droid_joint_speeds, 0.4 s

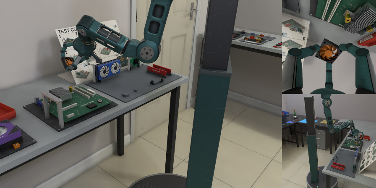R joints -5 4 111 -39 -98 -49, 520 -54 159, 69 -8 -72, 43 84 31, 62, tips 0 -37 151, 35 20 152, -35 20 152. Torso joints 777. Base. Camera -83 1042 579, 21 -88 -43, -97 -25 2

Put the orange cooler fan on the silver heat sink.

[-0.20, 0.11, -0.06, -0.26, 0.23, -1.11, 0.68, 0.000, 0.000, 0.000, 0.000, 0.000, -0.002, 0.000, 0.000, 0.000, 0.000, 0.000, 0.000, 0.000]
